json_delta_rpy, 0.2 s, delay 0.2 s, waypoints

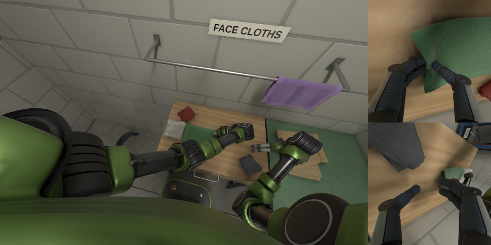R 422 -320 927, 2 64 -77, -29 74 61, 36, tips 0 -27 145, 12 26 146, -12 26 146. L 487 -115 819, 5 19 -98, 15 97 20, 9, tips 0 13 146, 12 -12 147, -12 -13 147. Base. Head 14 60. Camera 98 13 1637, 48 12 -87, 24 -97 0

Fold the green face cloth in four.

{"right": {"position": {"x": -0.1, "y": -0.4, "z": -0.2}, "rotation": {"roll": -0.2, "pitch": -0.3, "yaw": 0.4}, "thumb": {"thumb_x": 0.0, "thumb_y": -0.1, "thumb_z": 0.0}, "index": {"index_x": 0.0, "index_y": 0.1, "index_z": -0.1}, "middle": {"middle_x": 0.0, "middle_y": 0.1, "middle_z": -0.1}}, "left": {"position": {"x": -1.0, "y": 3.9, "z": -2.0}, "rotation": {"roll": 2.0, "pitch": -0.5, "yaw": 0.0}, "grip": 0.00, "thumb": {"thumb_x": 0.0, "thumb_y": -1.2, "thumb_z": -0.8}, "index": {"index_x": 0.0, "index_y": 9.8, "index_z": -0.6}, "middle": {"middle_x": 0.0, "middle_y": 2.7, "middle_z": -0.5}}, "base": {"forward": 0.0, "left": 0.7, "turn_left": 0.0}}
